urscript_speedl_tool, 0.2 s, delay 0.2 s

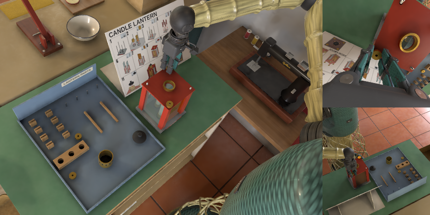R 175 840 708, 0 100 0, -62 0 -79, 24. Base. Camera 1056, 14 85 51, 99 -17 0

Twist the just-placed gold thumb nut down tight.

speedl(in_tool([0.001, -0.001, 0.000, 0.00, 0.00, 1.96]), a=5)
rq_move(217)
set_base([0.000, 0.000, 0.00])
